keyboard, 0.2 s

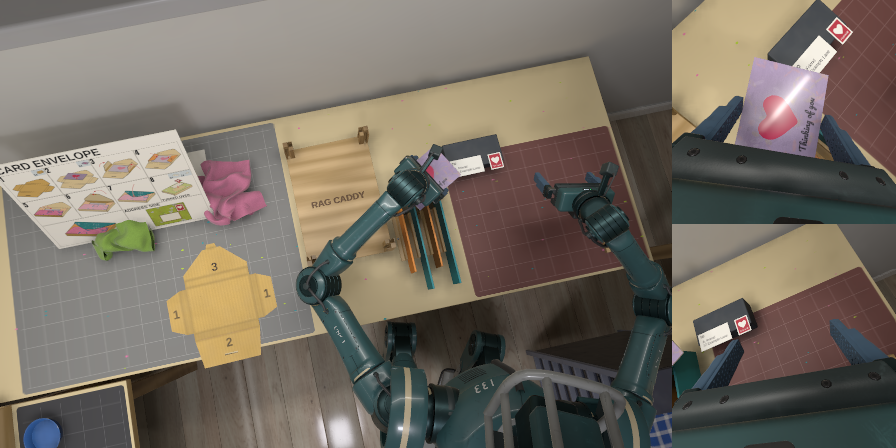R 532 1104 291, 0 76 64, 100 0 1, 110. L 230 1172 315, 41 84 35, 65 0 -76, 99. Base. Camera 2092, 0 99 16, 100 0 0

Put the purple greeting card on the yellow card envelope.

R> a17 w8 L> d5 r1 s15 e8 x14
